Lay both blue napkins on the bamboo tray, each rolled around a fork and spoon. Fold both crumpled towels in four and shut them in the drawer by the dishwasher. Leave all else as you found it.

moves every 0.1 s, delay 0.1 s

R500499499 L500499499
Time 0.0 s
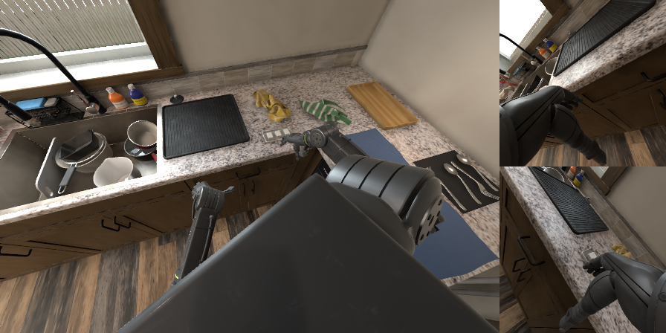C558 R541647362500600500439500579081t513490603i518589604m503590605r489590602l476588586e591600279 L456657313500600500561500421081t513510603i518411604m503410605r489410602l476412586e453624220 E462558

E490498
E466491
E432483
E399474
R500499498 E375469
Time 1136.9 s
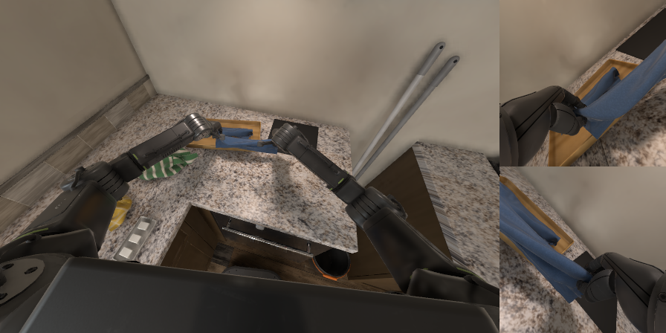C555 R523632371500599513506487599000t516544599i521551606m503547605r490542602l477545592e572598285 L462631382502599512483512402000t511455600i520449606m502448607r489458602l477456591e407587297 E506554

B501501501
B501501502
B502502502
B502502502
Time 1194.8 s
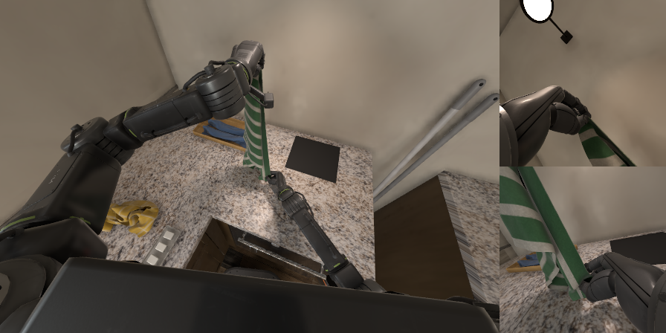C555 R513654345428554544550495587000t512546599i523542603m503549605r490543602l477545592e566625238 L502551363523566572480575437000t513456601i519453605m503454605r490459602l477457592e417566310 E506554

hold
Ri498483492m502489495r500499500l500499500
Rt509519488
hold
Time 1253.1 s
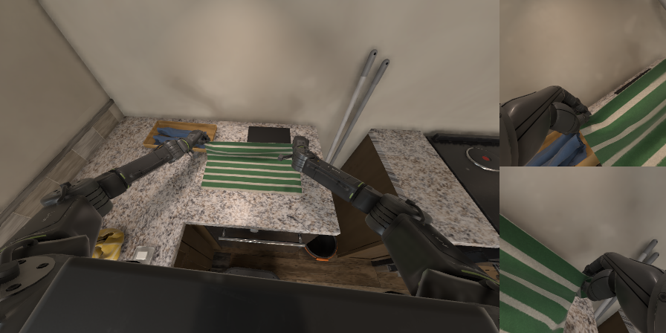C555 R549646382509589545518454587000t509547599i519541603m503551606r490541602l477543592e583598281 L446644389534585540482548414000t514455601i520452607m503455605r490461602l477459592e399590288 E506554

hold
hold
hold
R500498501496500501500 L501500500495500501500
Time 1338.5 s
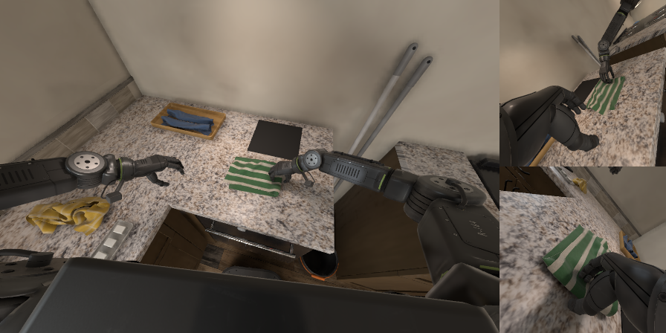C555 R528654342499600505403498524038t513514604i518564605m503565605r489565602l477567592e595581284 L435614320530595510425530440048t513491604i518431605m503430605r489430602l477428592e369541251 E506554

R500502499t500501500i500499500m500499500r500499500l500499500
Rt500507499i500495500m500497500r500497500l500497500
R500502499t501513496i500490498m500495499r500496500l500496500
Rt502523492i500486497m500492498
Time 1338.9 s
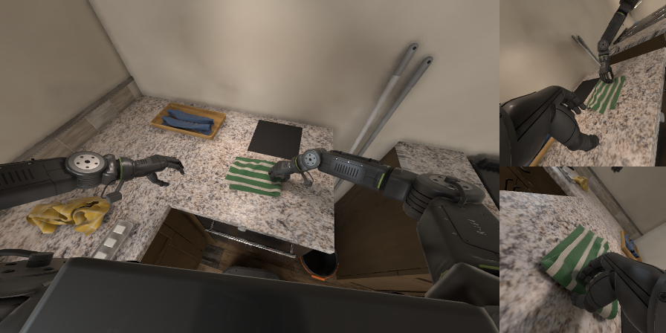C555 R528654342500600505403499524026t513523603i517561605m503562605r489560602l477562592e595580285 L435614320530595510425530440048t513491604i518431605m503430605r489430602l477428592e369541251 E506554

R500503499t502518493r500496500l500496500
R500502499500500500500t501508497m500495499r500496500l500496500
R500502499t500501500i500495499m500498500l500496500
R500502499500500501500t499501501i500496500m500498501r500497500
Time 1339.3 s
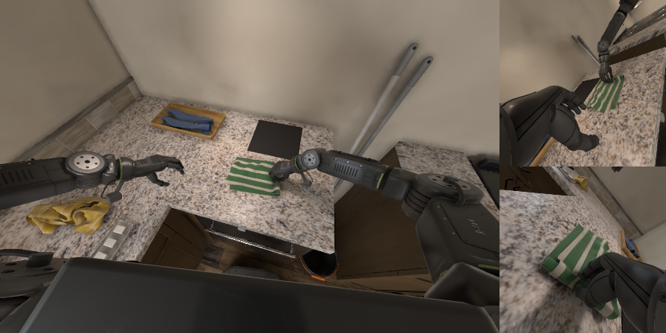C555 R527654342500600505403499524005t515537600i518553604m503554603r489555602l477556592e595581285 L435614320530595510425530440048t513491604i518431605m503430605r489430602l477428592e369541250 E506554

R500502499t499499501i500497500m500499501l500498500
R499502499t500503500i500496500m500498501r500498500l500498500
Rt500502500m500498500r500498500l500497500
Rt500508497i500494498m500497499r500498500
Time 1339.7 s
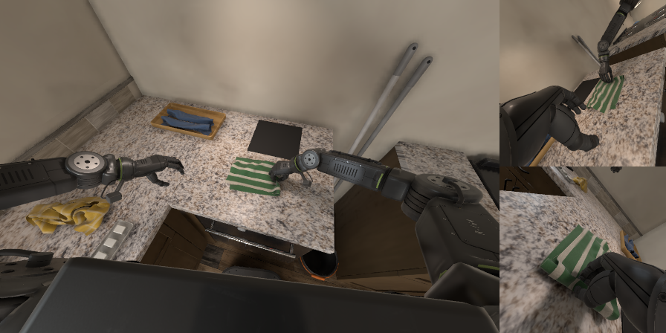C555 R527654342499600505403498524006t514534601i518552604m503553604r489552602l477553592e594581285 L435614320530595510425530440048t513491604i518431605m503430605r489430602l477428592e369541251 E506554

R499502499500500501500t500507498i500495499r500498500
Rt501514494i499491497m500495498
R499502499500500502500t501516493i499490497l500499500
Rt503523487i499485494m501493497r500498500
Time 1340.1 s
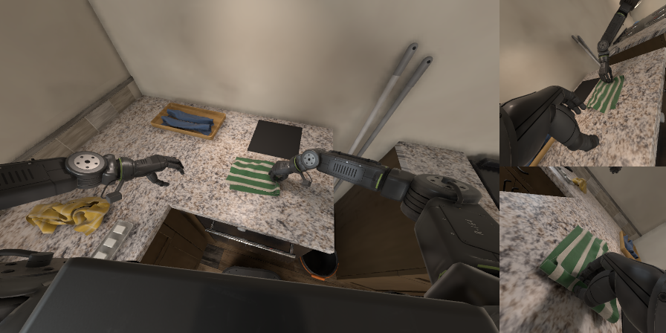C555 R526654342498600505403497524004t514535602i517551604m503551604r489549602l477551592e594581285 L435614320530595510425530440048t513491604i518431605m503430605r489430602l477428592e369541251 E506554

R499502500501500502500t503523487m501493497
Rt503524486i500483493m501492497l500499500
R499502500501500502500t503524486
Rm500492497r500499500l500498500
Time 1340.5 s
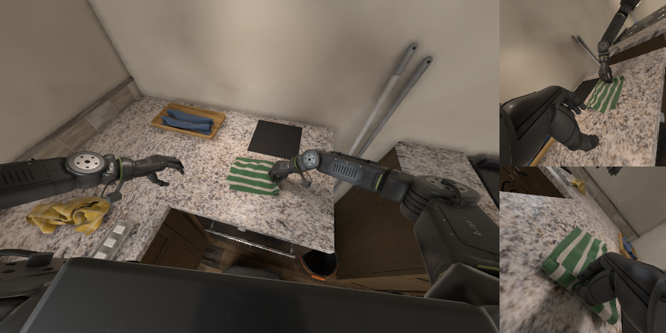C555 R526654343496600506403495524001t515537601i517551604m504550604r489548602l476550592e594582285 L435614320530595510425530440048t513491604i518431605m503430605r489430602l477428592e369541251 E506554

R499502499t502525486i499483493m500492497
R499502499500500501500
Ri499482493m500491497r500499500
R499502499t502525485r500498500l501499500
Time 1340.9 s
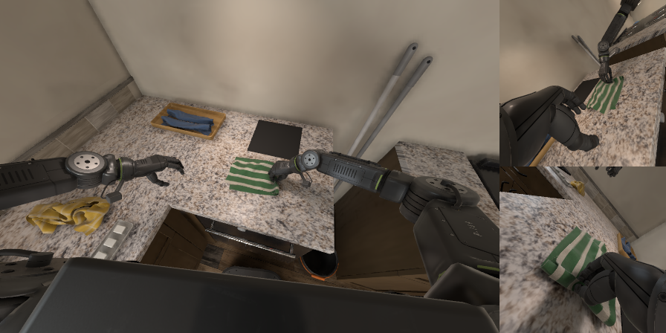C555 R525654343495600506403494524001t515537601i518551605m503550604r489547602l476548592e594582284 L435614320530595510425530440048t513491604i518431605m503430605r489430602l477428592e369541251 E506554

Ri498481492
Rt502526484m501491496r501498500l500498500
Ri494483493
hold
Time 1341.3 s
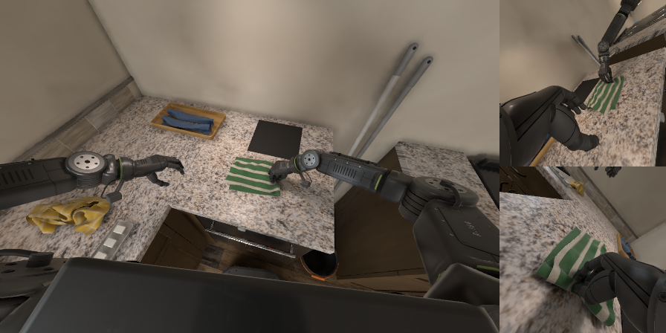C555 R525654343494600506403493524000t515537602i523548604m503548604r489545603l477547592e594583284 L435614320530595510425530440048t513491604i518431605m503430605r489430602l477428592e369541250 E506554

hold
Ri498482492
Ri499481492
hold
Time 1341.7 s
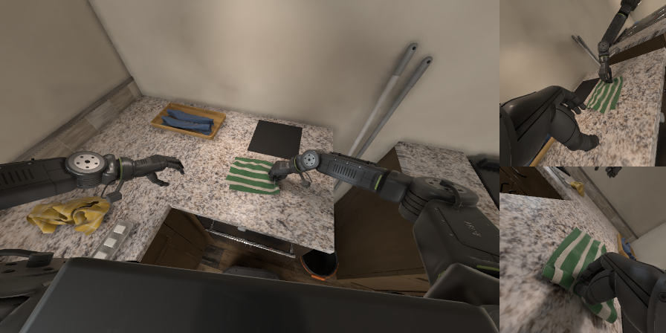C555 R525654343494600506403493524000t512538601i516549605m504548604r490544602l476546592e594583285 L435614320530595510425530440048t513491604i518431605m503430605r489430602l477428592e369541251 E506554

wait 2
Rm501492497r500499500
hold
R501498500500500499500
R501493500t505526484l500499500
R500486500500500498500m500492496
R498479500i502480491
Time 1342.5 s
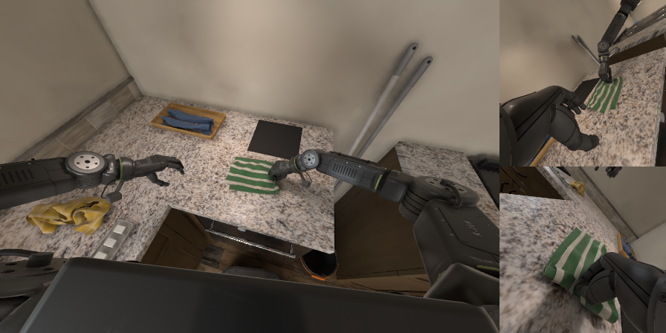C555 R525653343495600506403494523000t512538601i514550605m504547605r490543602l476546592e594582285 L435614320530595510425530440048t513491604i518431605m503430605r489430602l477428592e369541250 E506554

R495475500m501491496
R494475500
R492476501t504526484
R490476502
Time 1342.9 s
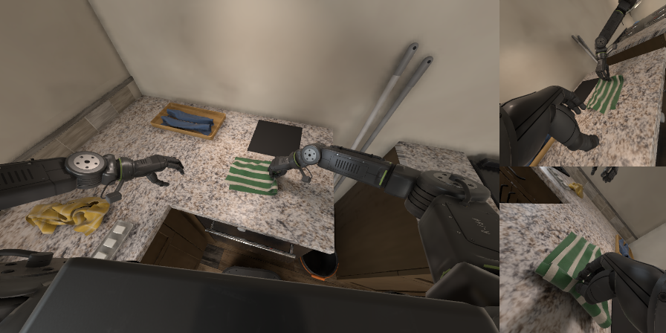C555 R523646343496600506403495523000t514539601i520549605m504547605r490543602l476545592e595578286 L435614320530595510425530440048t513491604i518431605m503430605r489430602l477428592e369541250 E506554

R489478503r500499500
R489480503l501499500
R490485502
R492489501
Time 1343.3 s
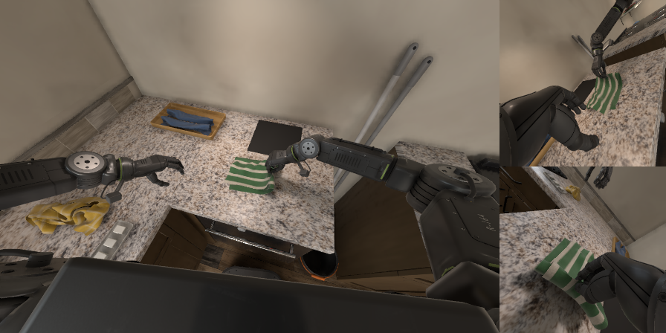C555 R520639344497600506403495524000t515539602i520549605m504547605r490543602l477545592e595575287 L435614320530595510425530440048t513491604i518431605m503430605r489430602l477428592e369541250 E506554

R496493500
hold
hold
hold
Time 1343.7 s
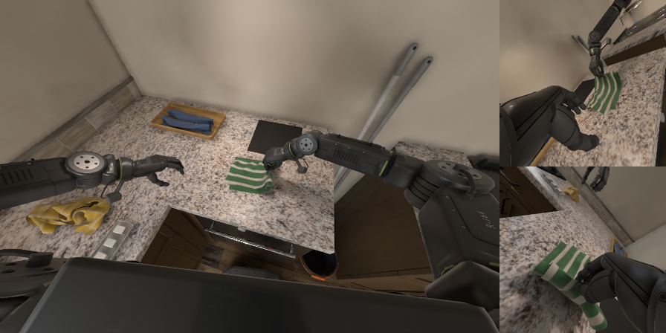C555 R518636345497600506403495523000t515539602i520549605m504547605r490542602l477544592e594574289 L435614320530595510425530440048t513491604i518431605m503430605r489430602l477428592e369541250 E506554

R497495500e498496503
R492490501e496492506
R486481502
R482475503
R479471503
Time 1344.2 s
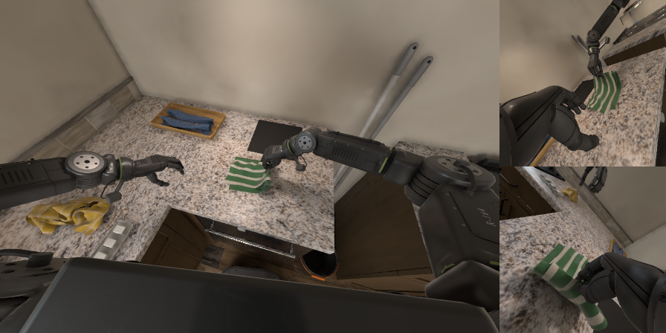C555 R516633345496600506403495524000t515539602i520549605m504547605r490542602l477544592e593572290 L435614320530595510425530440048t513491604i518431605m503430605r489430602l477428592e369541250 E506554

R478469503
R479468502
R479468501
R480468501
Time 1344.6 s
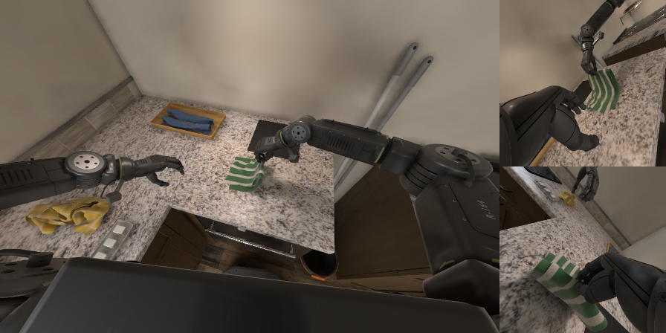C555 R508623347497600506403495523000t515539602i520549605m504547605r490542602l477544592e589568294 L435614320530595510425530440048t513491604i518431605m503430605r489430602l477428592e369541250 E506554

R481468501
R481467501
R482467500e487482510
R483469500e489483508
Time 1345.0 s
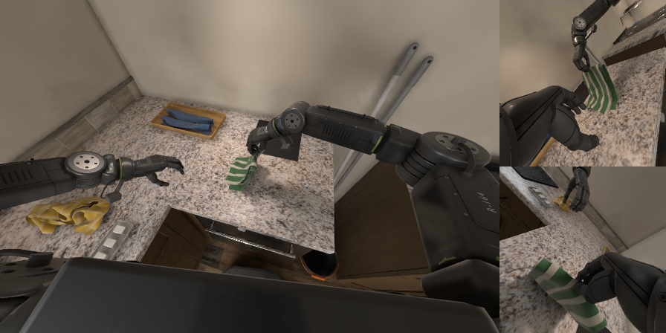C555 R502613347497600506403495523000t515539602i520549605m504547605r490542602l477544592e586563297 L435614320530595510425530440048t513491604i518431605m503430605r489430602l477428592e369541250 E506554

R486472499e490484507
R489478499
R492483498
hold
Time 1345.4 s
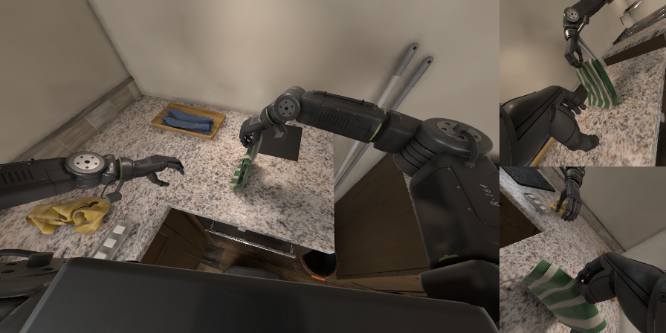C555 R496604348497600506403495523000t515539602i520549605m504547605r490542602l477544592e582558300 L435614320530595510425530440048t513491604i518431605m503430605r489430602l477428592e369541250 E506554

R499495499
hold
R501499499
hold
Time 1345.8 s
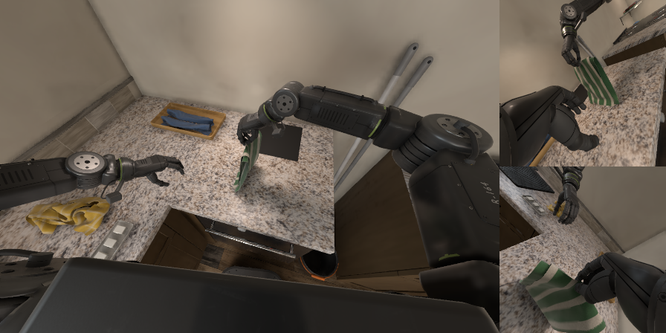C555 R495601348497600506403495524000t515539602i520549605m504547605r490542602l477544592e581556300 L435614320530595510425530440048t513491604i518431605m503430605r489430602l477428592e369541250 E506554

hold
R501499498500501500500
hold
hold
R501495497
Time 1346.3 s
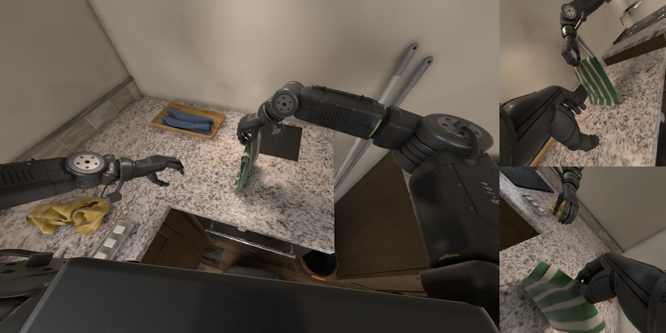C555 R495601347497600506403495524000t515539602i520549605m504547605r490542602l477544592e582556300 L435614320530595510425530440048t513491604i518431605m503430605r489430602l477428592e369541250 E506554

R501489495
R502481493
R502476491
R501474491
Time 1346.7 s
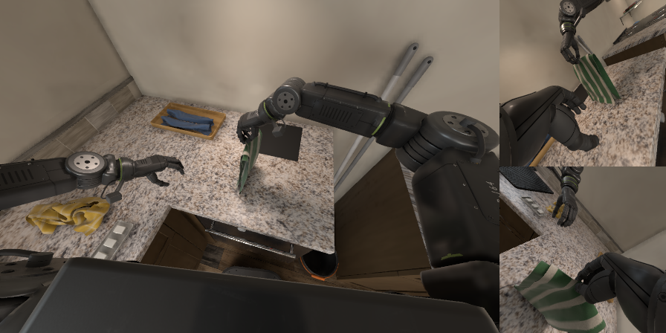C555 R495598346497600506403495524000t515539602i520549605m504547605r490542602l477544592e582555300 L435614320530595510425530440048t513491604i518431605m503430605r489430602l477428592e369541250 E506554

R501476491
R501480492
R501485494
hold
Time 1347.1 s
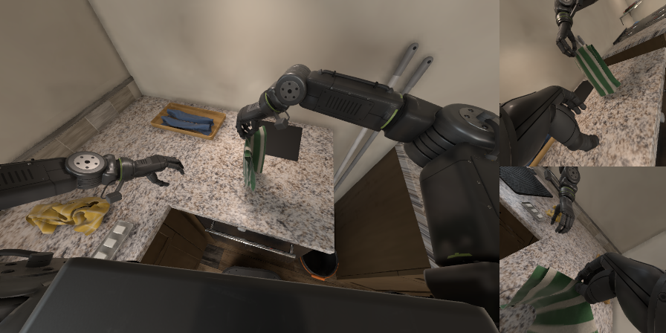C555 R495590344497600506403495524000t515539602i520549605m504547605r490542602l477544592e583551300 L435614320530595510425530440048t513491604i518431605m503430605r489430602l477428592e369541250 E506554

hold
R501498498
hold
hold
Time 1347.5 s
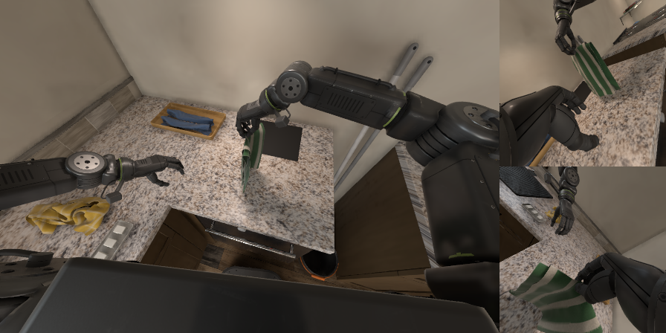C555 R495589343497600506403495524000t515539602i520549605m504547605r490542602l477544592e584550299 L435614320530595510425530440048t513491604i518431605m503430605r489430602l477428592e369541250 E506554

hold
hold
hold
hold
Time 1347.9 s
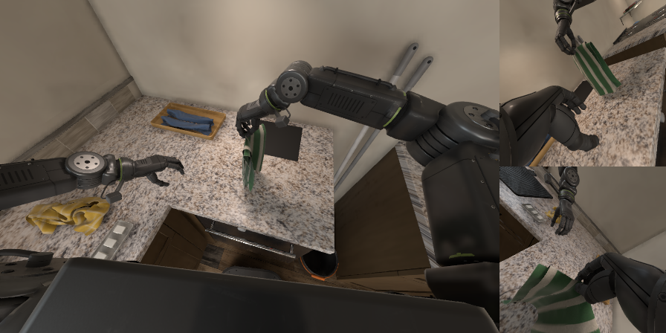C555 R495589343497600506403495524000t515539602i520549605m504547605r490542602l477544592e584550299 L435614320530595510425530440048t513491604i518431605m503430605r489430602l477428592e369541250 E506554

hold
hold
hold
hold
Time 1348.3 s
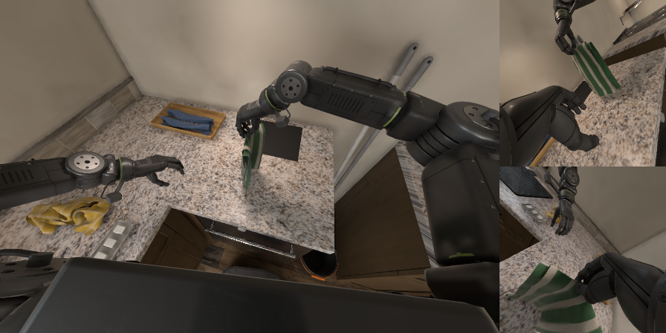C555 R495589343497600506403495524000t515539602i520549605m504547605r490542602l477544592e584550299 L435614320530595510425530440048t513491604i518431605m503430605r489430602l477428592e369541250 E506554

hold
hold
hold
hold
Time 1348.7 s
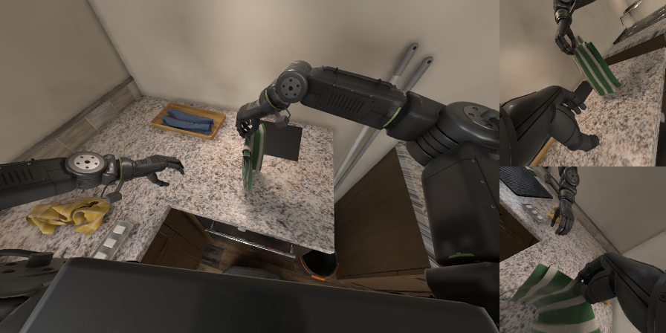C555 R495589343497600506403495524000t515539602i520549605m504547605r490542602l477544592e584550299 L435614320530595510425530440048t513491604i518431605m503430605r489430602l477428592e369541250 E506554

hold
hold
hold
hold
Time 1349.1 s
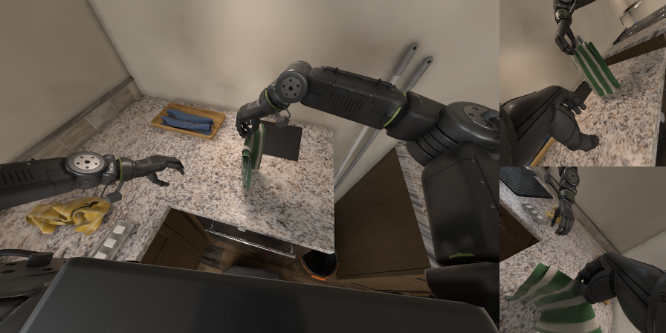C555 R495589343497600506403495524000t515539602i520549605m504547605r490542602l477544592e584550299 L435614320530595510425530440048t513491604i518431605m503430605r489430602l477428592e369541250 E506554

hold
hold
hold
hold
